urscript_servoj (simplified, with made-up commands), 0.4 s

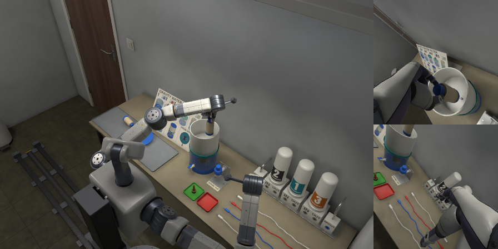R joints 56 78 -8 111 -83 101 -173, 420 -400 403, 0 0 -100, 92 39 0, 96, tips 15 -12 123, 21 106 124, 4 106 125, -13 107 122, -28 104 102. L joints 115 -8 -97 36 75 -113 98, 662 42 414, 0 -1 -100, -42 -91 0, 13, tips 15 -27 124, 15 -65 125, 7 -45 63, -10 -43 56, -22 -42 51. Torso joints 663. Base. Camera -320 -764 1519, 52 53 -67, 71 -71 -1
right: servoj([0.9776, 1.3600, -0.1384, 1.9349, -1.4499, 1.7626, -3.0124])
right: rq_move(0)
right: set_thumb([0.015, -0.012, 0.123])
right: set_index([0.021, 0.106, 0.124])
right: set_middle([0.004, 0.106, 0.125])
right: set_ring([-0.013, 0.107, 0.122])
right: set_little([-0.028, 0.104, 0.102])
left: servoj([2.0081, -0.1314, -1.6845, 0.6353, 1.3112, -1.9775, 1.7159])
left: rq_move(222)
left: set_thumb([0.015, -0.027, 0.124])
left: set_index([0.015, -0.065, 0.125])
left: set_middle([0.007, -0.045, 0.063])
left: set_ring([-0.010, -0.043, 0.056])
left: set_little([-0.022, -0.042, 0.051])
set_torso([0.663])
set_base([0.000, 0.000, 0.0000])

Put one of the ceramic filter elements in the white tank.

left: servoj([1.8966, -0.0987, -1.6801, 0.7385, 1.2848, -1.9892, 1.9188])
left: rq_move(255)
left: set_thumb([0.016, -0.040, 0.121])
left: set_index([0.017, -0.053, 0.123])
left: set_middle([0.007, -0.045, 0.062])
left: set_little([-0.021, -0.041, 0.051])
set_base([0.000, 0.000, -0.0001])
